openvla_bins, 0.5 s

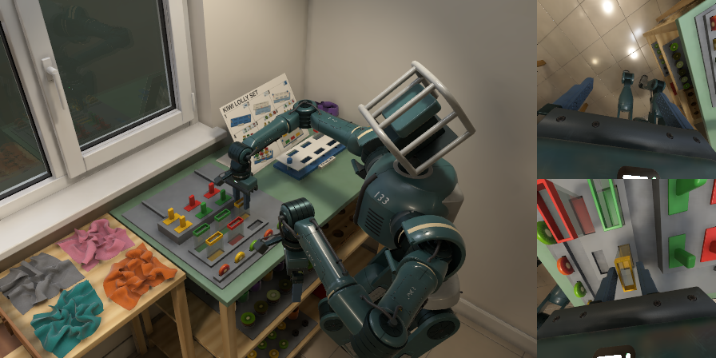R -93 84 1638, -1 80 60, -76 -39 52, 34. L 61 243 1154, -1 80 60, -7 -60 80, 110. Base. Camera 1136, 0 -80 -60

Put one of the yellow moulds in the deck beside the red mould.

128 128 128 128 128 128 1 128 128 128 128 128 128 255 128 128 128
